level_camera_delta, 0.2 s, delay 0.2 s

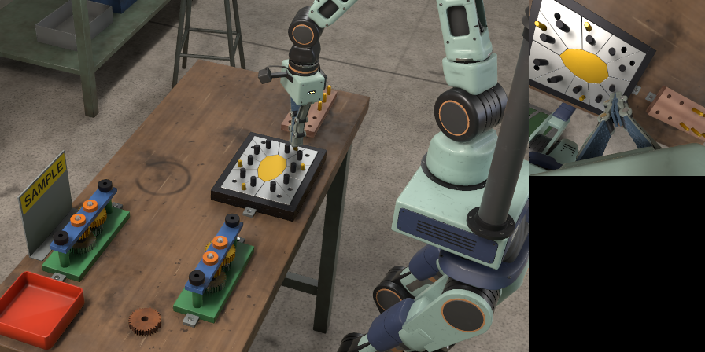R 108 1065 1502, -2 100 2, -38 -2 92, 0. Base. Camera 1126, 2 62 79, 100 -3 0

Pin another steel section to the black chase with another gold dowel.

R501493499500500500515 B500500500
